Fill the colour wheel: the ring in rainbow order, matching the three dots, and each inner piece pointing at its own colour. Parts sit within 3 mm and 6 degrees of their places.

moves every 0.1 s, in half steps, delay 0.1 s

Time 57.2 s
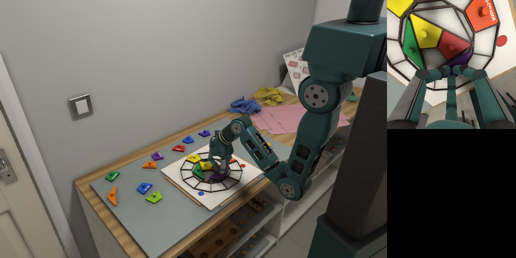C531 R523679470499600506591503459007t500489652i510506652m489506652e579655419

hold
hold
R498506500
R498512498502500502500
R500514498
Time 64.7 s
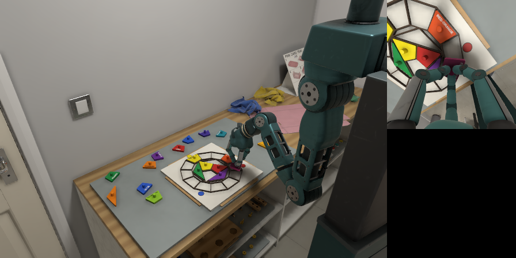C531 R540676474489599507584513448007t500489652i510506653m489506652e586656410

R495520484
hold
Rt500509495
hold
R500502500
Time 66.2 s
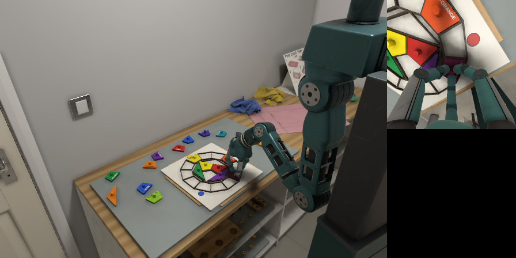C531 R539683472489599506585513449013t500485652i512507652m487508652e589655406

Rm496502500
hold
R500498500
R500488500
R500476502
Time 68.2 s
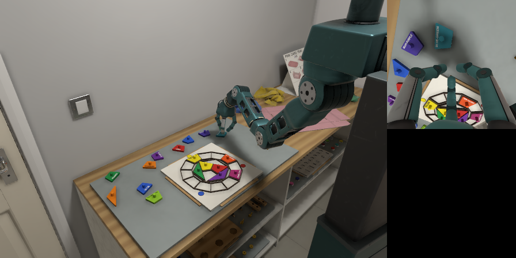C531 R533674547494600506565508424023t500480652i517510653m483510652e567633469

R493518572502508500500
R496520548502506500500
R497518528
R499514512
hold
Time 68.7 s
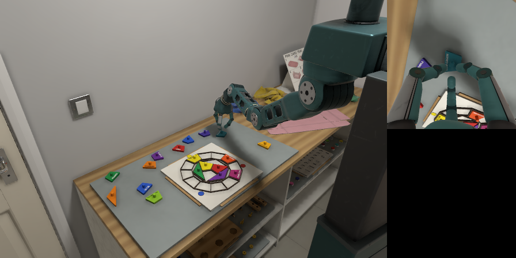C531 R532679559495600506561508421023t500480652i517510653m483510652e565623478

hold
hold
R500514500t500503500i497498500m501499501
R500530500t500505500i495497500m503498501
R500534500t500505500m504498500
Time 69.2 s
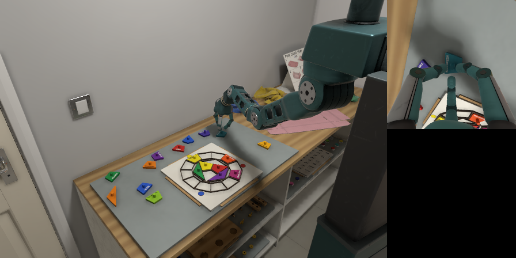C531 R532682559494600507561509422019t500483653i515509653m484509653e565623478

R500526500t500505500i495497500m505497500
R500516500t500505500i495497500m505497500
R500508500t500505500i495497500m505497500
Rt500501500i497498499m502499499
Rt500505497i491495495m508495495
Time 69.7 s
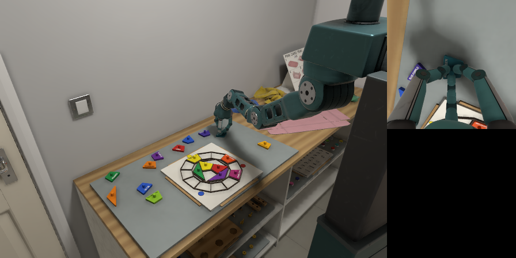C531 R532685559494600507561509422010t500487653i511506654m488507654e565623478

R500504500t500510494i486492490m514492491
Rt500513492i483490488m517490489
R500500500
R500492498i484491490m516491490
R500482498t500512494
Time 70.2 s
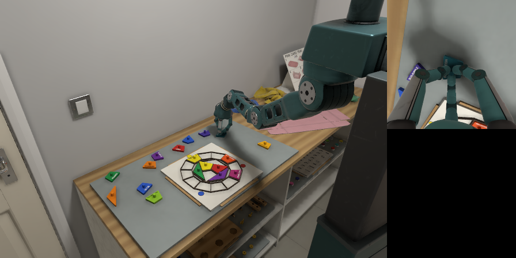C531 R532685559494600507561509422007t500489652i510506652m489506652e565623478

R497468494500498500500
R493458483500494500500
R482456456500484500500
R470460429498474500500
R460472406498466500500
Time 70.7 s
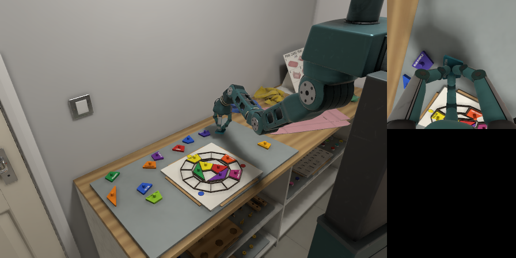C531 R529676550494600506569509428007t500489652i510506652m489506652e565630472

R453484395498462500500
R450494385498460500500
R450496383498458500500
R451498381498456500500
R449498381498456498500
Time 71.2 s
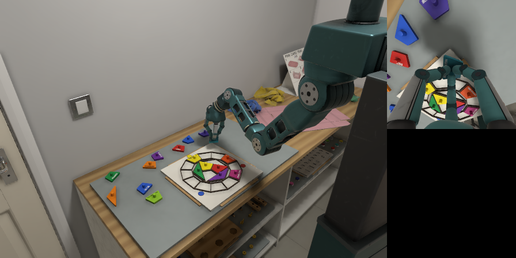C531 R517673522492600504590509457007t500489652i510506652m489506652e564641457

R447498379498456498500
R447498379498456500500
R447500379498456500500
R447500379498456500500
R449502381498458500500
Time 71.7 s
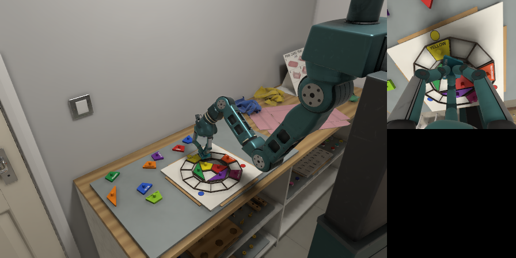C531 R504672490493600501600507495007t500489652i510506652m489506652e562647443

R450506383498458500500
R453512393498462500500
R460518408498466500500
R474524437500476500500
R485528463500486500500
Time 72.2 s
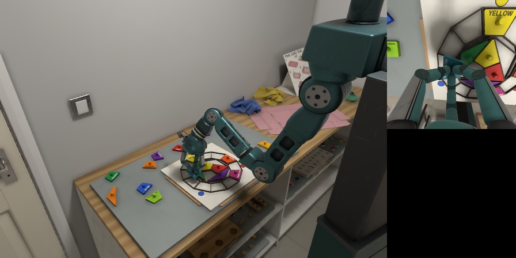C531 R494675466494600499597507524007t500489652i510506652m489506652e560650434

R493520485
hold
hold
hold
R500506500498498500500
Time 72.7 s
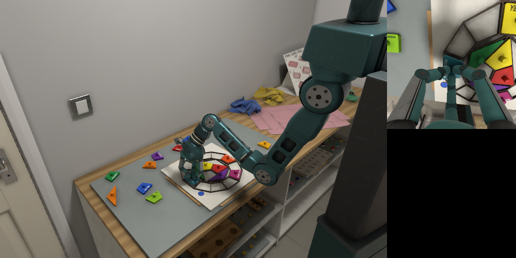C531 R493679463494600498596507528007t500489652i510506652m489506652e561650432

R500512500
R500512500
R500512500t500509496i488493493m512492493
R500512500t500503499i496498498m504497498
R500510500t500499500i501500500m499500500
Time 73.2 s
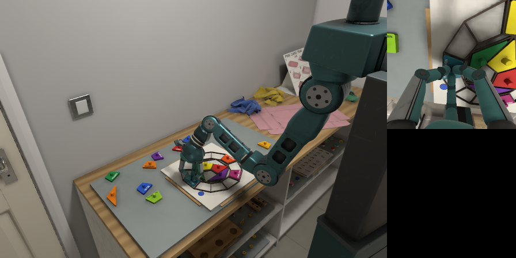C531 R493682463494600497596507529008t500488652i510506653m489506652e562651432

R500506500m499501500
R500504500t500498499i501501499m499501499
Rt500498499i502501499m498501499
Rt500494500i506503500m495503500
hold
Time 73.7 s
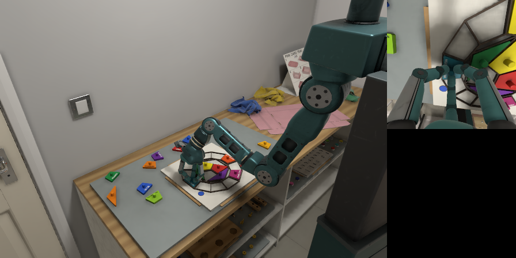C531 R493683463494600497596507529015t500484652i513508652m486508652e562651431

Rm497502501
R500498500
R500488500
R498476500
R485466493500500498500
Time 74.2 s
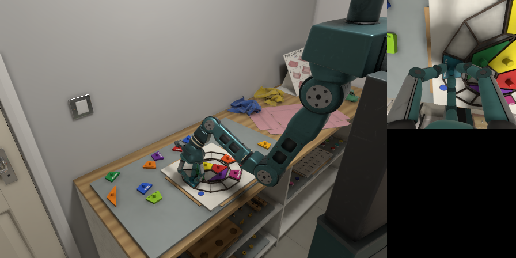C531 R493680463494600498596507529023t500481652i517510653m482510653e561650432

R465462483500504498500
R435468468500508496500
R410478454503510494500
R392488446503512494500
R389498444502514496500
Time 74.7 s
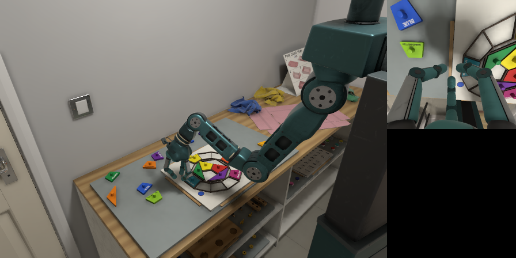C531 R475674453498600499597502522023t500480652i517510653m482510653e547645432

R398508449500512498500
R416516456500510498500
R444524471500508498500
R467526483
R486518495
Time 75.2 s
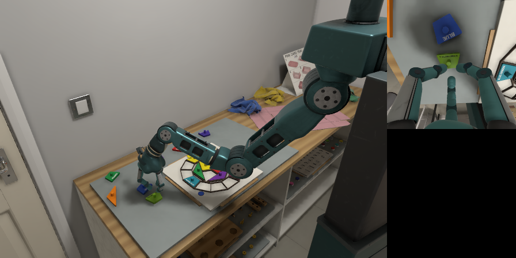C531 R457678443501600500599499514023t500480652i517510653m482510653e535638428

hold
hold
hold
R500516502t500502501i497498500m503498500
R500530502t500504501i495497500m505497500
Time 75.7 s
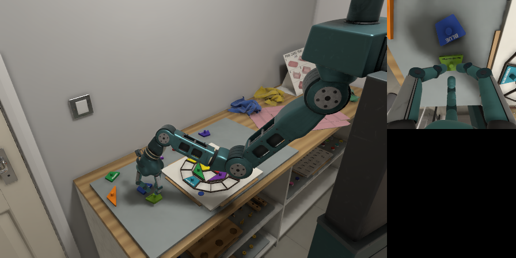C531 R456680443500600500599500514022t500481652i517510653m483510653e535638428

R500534500t500505500m505497500
R500528500t500506500i495497500m505497500
R502518498t500506500i495497500m505497500
R502508500t500505500i495497500m506497500
Rt500503498i496497497m505497497
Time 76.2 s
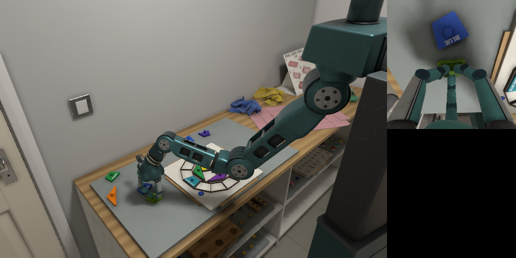C531 R456685443500600500599500514009t500487654i511507654m489507654e536639428

R500504500t500508495i489494493m511494493
Rt500513493i484491489m516491489
R500502500t500513493i483490489m517490489
R500500500
R500492500
R502482502
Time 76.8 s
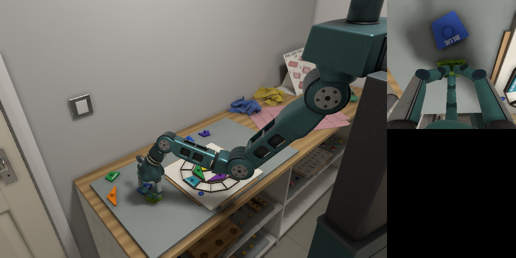C531 R456686443500600500599500514007t500488652i510506652m490506653e536639428

R507464511500498500500
R516452524500494500500
R537452552500484500500
R559462582500474500500
R571476601500468500500
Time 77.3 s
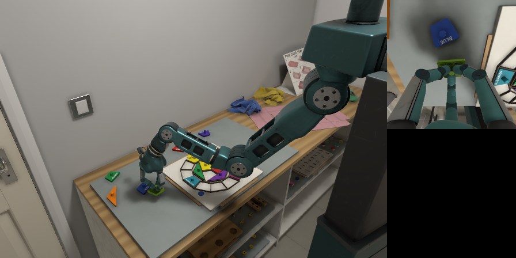C531 R461676451500600500598500522007t500488652i510506652m490506653e538639434

R577486607500466500500
R577494607500466498500
R575498603500468498500
R570506597500470498500
R561514584500474500500
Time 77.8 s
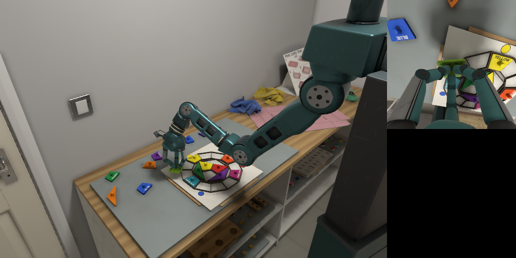C531 R480673478500600500587500549007t500488652i510506652m490506653e544637449

R543524558500480500500
R523528532
R509520513500496498500
hold
hold
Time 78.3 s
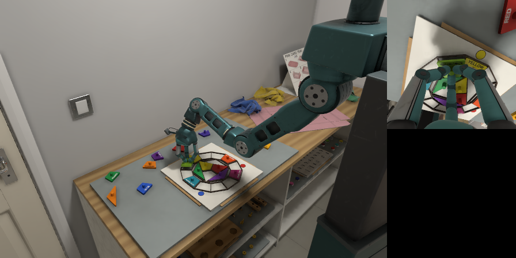C531 R488679489500600499581500559007t500488652i510506652m490506653e547636453

hold
R500506500
R500512500
R500514500502500500500
R500512500t500509495i488493492m513493492
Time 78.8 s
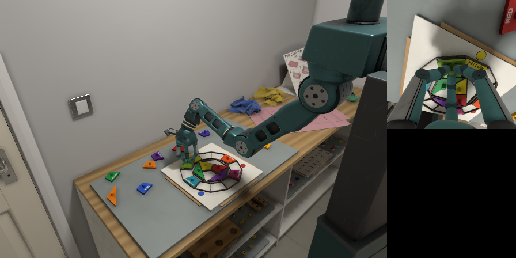C531 R488680489500600500580500559007t500488652i510506652m490506653e547636453

R500512500t500503499i496497498m504498498
R500510500t500499500i501500500m499500500
R500508500t500499500
Rt500498500i501501500m499501500
Rt500498500i502501500m498501500
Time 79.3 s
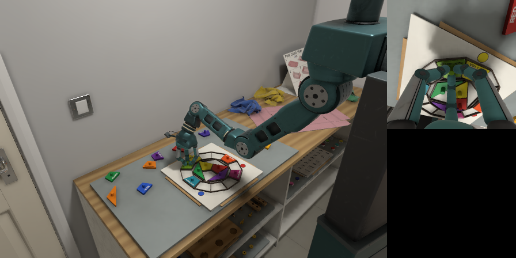C531 R488683489500600501580500559011t500487653i512507653m488507653e547637453

Rt500494500i505503500m495503500
hold
hold
hold
R500488500
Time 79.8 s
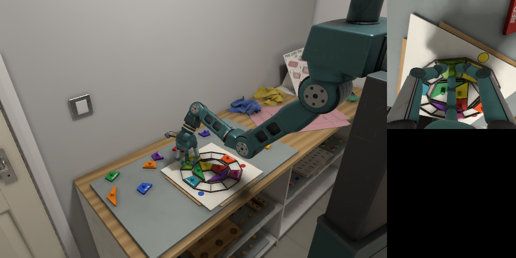C531 R488683489500600500580500559022t500481653i517510653m483510653e547637453

R498474502500502502500
R487464509498510504500
R474462518495522506500
R453468532493542509500
R434476544493558513500
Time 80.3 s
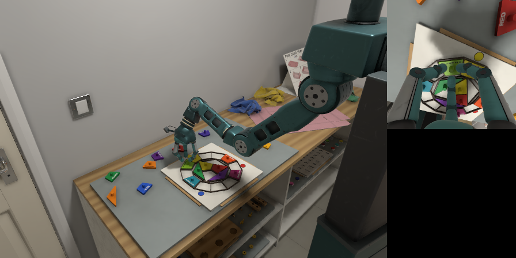C531 R484676491497600498586503550023t500480653i517510653m483510653e545633455

R421486553494568518500
R415494555498572520500
R415502555502572522500
R417506551504570520500
R428512544504562518500
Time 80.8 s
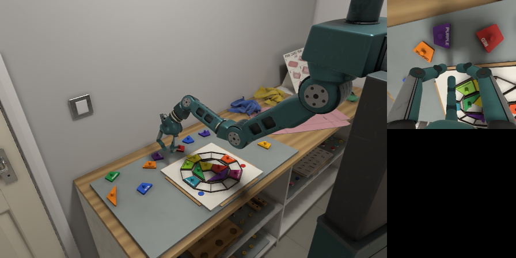C531 R463673505481598501598519492023t500480653i517510653m483510653e538627457

R439520535505550514500
R458524524505534511500
R477522514505520507500
R491516505
hold
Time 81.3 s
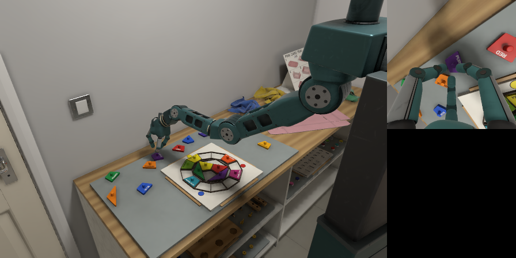C531 R451678512474596511587529461023t500480653i517510653m483510653e532623456

hold
R500500500500500500500
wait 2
R502516500
R502530500t500503500i497498500m504498500
R500534500t500505500i495497500m506497500
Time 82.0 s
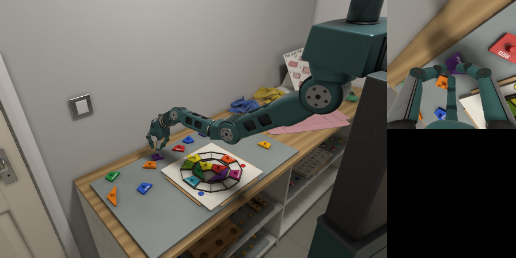C531 R451681512474596512587529461023t500480653i517510653m483510653e532623457

R498528500t500505500
R500518500t500505500i495497500m506497499
R502508500t500505500i495497500m506497499
R502502500t500501499i498499499m502499499
Rt500505497i493496495m508496495
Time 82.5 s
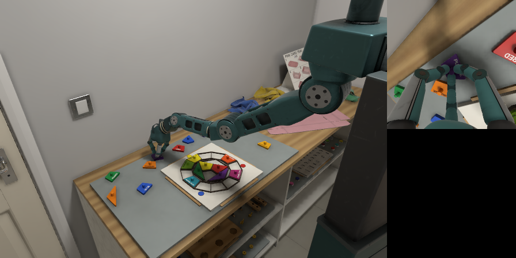C531 R451685512474596512587529461010t500487653i512507654m489506654e531621457

Rt500510494i487492491m514492491
Rt500513493i483490489m517490489
R500498500
R500492500
R500482500
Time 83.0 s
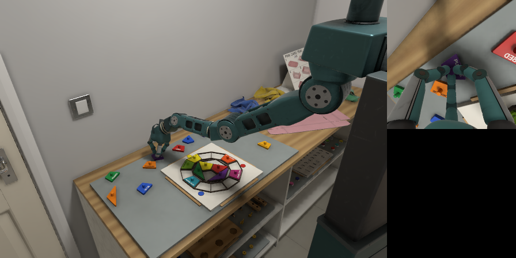C531 R451685512474596512587529461007t500488652i511506652m490506652e532622457

R504468498501492494500
R509458495501478484500
R517458489505458472500
R526466482507438463500
R532478479510424457500
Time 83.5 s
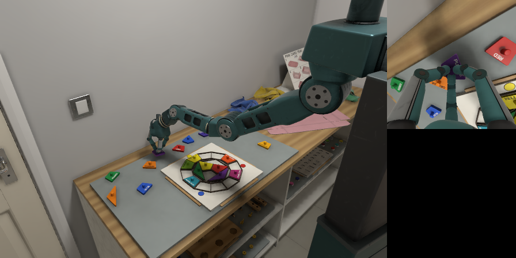C531 R454677510485598510597517481007t500488652i511506652m490506652e530618459

R534488477514416457500
R532494477516414457500
R530496479518414459500
R528494482522414462500
R528494484524414462500
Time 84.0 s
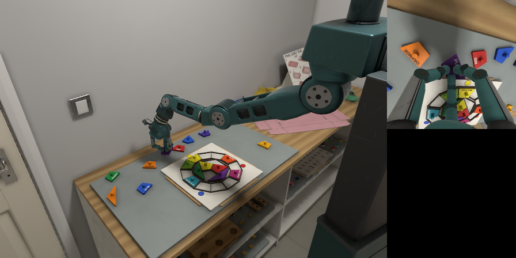C531 R463675505510596524583478552007t500488652i511506652m490506652e524609460

R527494486525414464500
R525494486529416468500
R527496486531420473500
R527496486530424477500
R529496489532426481500
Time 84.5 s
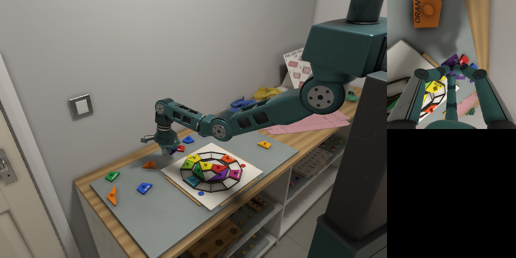C531 R470673503505583556519445581007t500488652i511506652m490506652e527623449

R531498489532426485500
R533498487529426487500
R535498487527426488500
R541498486525424490500
R546498482523422490500
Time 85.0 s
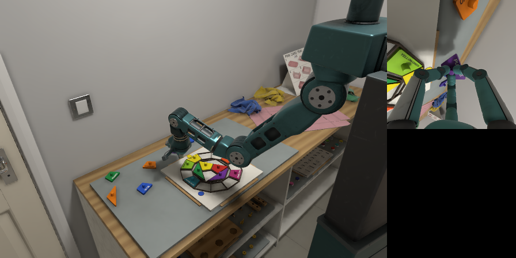C531 R477672500470567568463426557007t500488652i511506652m490506652e544642438

R552500479519420488500
R556500475515420485500
R561500471514420481500
R563500468514420479500
R566500464514420475500
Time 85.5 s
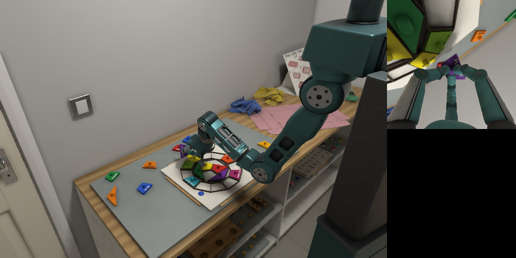C531 R491671493437565543431428506007t500488652i511506652m490506652e563651432

R566498460514420473500
R566496458517422469500
R568496454519424466500
R569496450522426462500
R569498444524428458500
